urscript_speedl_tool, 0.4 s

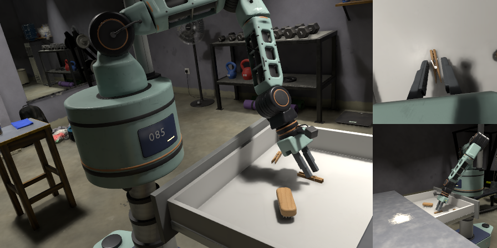R 277 494 754, 34 86 -39, -75 0 -66, 24. Camera 509, -6 36 93, 99 16 0

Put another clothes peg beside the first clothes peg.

speedl(in_tool([-0.007, 0.001, 0.018, 0.00, 0.00, 0.00]), a=5)
rq_move(178)
